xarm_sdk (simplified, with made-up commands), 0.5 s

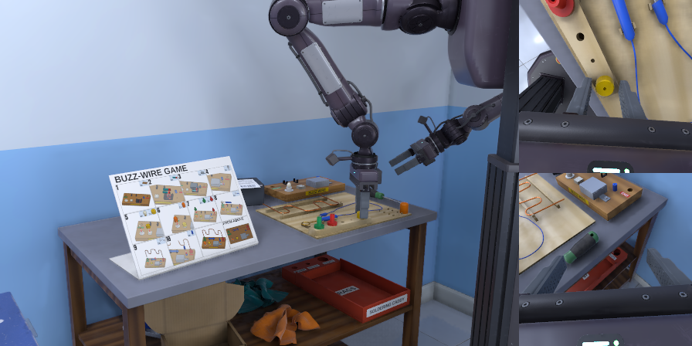R 447 186 88, 1 84 -54, 100 -1 0, 110. L 123 330 36, 0 0 -100, 99 14 0, 36. Base. Camera -1231 496 459, 97 8 -23, 8 -100 0
right.set_servo_cartesian([447.2, 186.2, 87.7, -179.7, -57.0, 89.1])
right.set_gripper_position(850)
left.set_servo_cartesian([122.5, 329.5, 36.4, -179.9, -0.1, 98.1])
left.set_gripper_position(282)
base.move(0.0, 0.0, 0.0)

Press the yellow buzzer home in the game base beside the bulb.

right.set_servo_cartesian([447.3, 186.2, 87.6, -179.7, -57.0, 89.1])
left.set_servo_cartesian([121.6, 329.1, 35.8, -180.0, -0.1, 98.1])
left.set_gripper_position(127)
base.move(-0.1, 0.1, 0.0)
